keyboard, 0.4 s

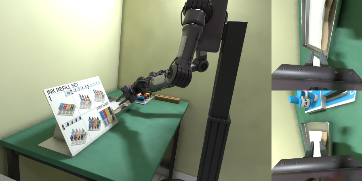R 6 399 1441, -66 71 26, 66 70 -26, 18. L -71 400 1243, -66 71 26, 66 71 -26, 18. Base. Camera 499, 2 25 97, 100 -9 0

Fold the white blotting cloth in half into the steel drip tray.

R> d12 r11 s5 l2 z40 L> d13 r12 s6 k1 l1 z40
